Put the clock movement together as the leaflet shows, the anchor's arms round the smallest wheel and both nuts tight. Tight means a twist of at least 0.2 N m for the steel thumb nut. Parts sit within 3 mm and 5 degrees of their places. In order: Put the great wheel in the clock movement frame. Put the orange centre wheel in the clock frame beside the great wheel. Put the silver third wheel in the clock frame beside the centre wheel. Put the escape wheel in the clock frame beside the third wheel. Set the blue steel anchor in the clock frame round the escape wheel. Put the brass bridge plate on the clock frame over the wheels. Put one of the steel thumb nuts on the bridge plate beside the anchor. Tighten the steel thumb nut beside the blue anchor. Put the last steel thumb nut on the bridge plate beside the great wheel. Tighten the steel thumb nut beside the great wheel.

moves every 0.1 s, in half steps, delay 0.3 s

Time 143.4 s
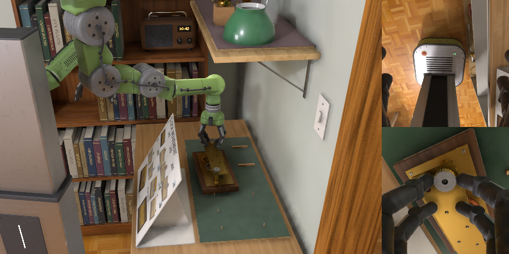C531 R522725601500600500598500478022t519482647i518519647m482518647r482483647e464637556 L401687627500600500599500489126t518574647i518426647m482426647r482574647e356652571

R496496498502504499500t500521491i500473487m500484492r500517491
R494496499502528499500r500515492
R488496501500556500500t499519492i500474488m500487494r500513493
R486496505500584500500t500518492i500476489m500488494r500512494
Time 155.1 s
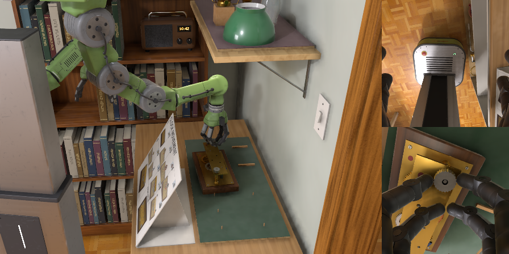C531 R525725601500600500586500551028t519478647i518522647m482511644r482489644e464651555 L401687627500600500599500489126t518574647i518426647m482426647r482574647e356653571

R500496500500484500500e505492504
R504496502500458500500m500502501
R506498505500430500500r500499500
R506500508500406500500m500501500r500499500
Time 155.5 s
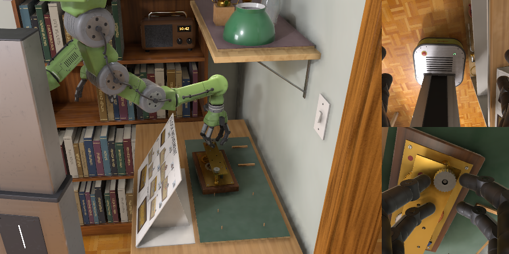C531 R525725601500600500584500555031t519477647i518523646m482522646r482478646e464651555 L401688627500600500599500489126t518574647i518426647m482426647r482574647e356653571

R505498514500392500500
R502496516502388499500
R499496516502388499500
R495498514500386500500e508480514
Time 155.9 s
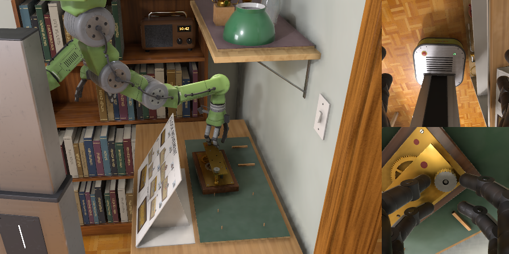C531 R527725604500600500534500594031t519477647i518523646m482523646r482477646e467648557 L401687627500600500599500489126t518574647i518426647m482426647r482574647e356652571

R494496515500386500500
R488496514500388500500
R486498511502388499500
R483498508502386499500
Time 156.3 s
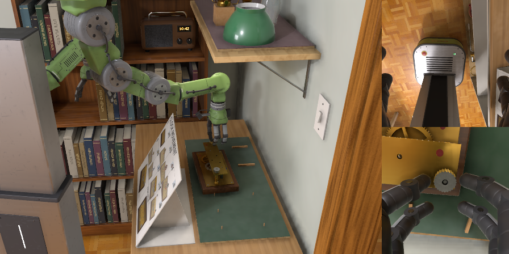C531 R527725607500600500453500588031t519477647i518523646m482523646r482477646e468645560 L401687627500600500599500489126t518574647i518426647m482426647r482574647e356652571

R481498505500388500500
R481496502500388500500
R480498498500386500500e490492497
R481498495500386500500e489490496
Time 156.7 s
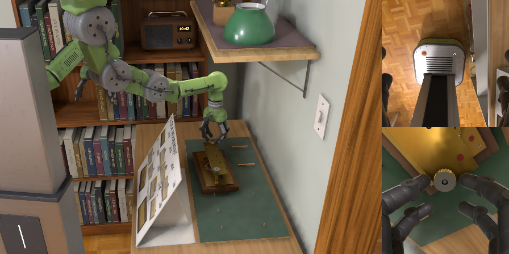C531 R524725609500600500403500525031t519477647i518523646m482523646r482477646e466644561 L401687627500600500599500489126t518574647i518426647m482426647r482574647e356652571

R481498492500388500500e488494494
R483498488500388500500e488496491
R486498485502388499500e490496490
R489498483502388499500
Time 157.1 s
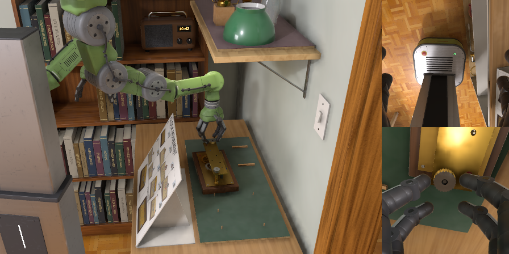C531 R520725609500600500416500445031t519477647i518523646m482523646r482477646e464643559 L401687627500600500599500489126t518574647i518426647m482426647r482574647e356652571

R492498481500388500500
R497496480500386500500
R501498482500386500500
R504498482499388498500
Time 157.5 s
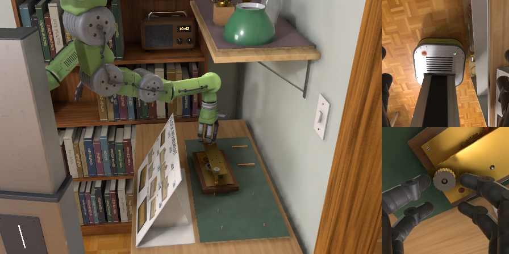C531 R518725606500600500484500401031t519477647i518523646m482523646r482477646e461642557 L401687627500600500599500489126t518574647i518426647m482426647r482574647e356652571

R507498482499388498500
R508498484500386500500
R510496490500396500500e512482503
R509498493500414500500e514482505
